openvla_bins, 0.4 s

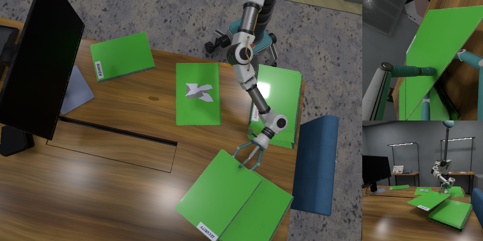R 276 232 1282, -63 78 1, 13 9 99, 62, tips 0 22 184, 34 29 200, -34 29 199. Base. Camera 1418, 1 -25 -97

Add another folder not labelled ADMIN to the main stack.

128 128 128 128 128 128 89 128 128 128 128 128 128 128 128 128 189 128 145
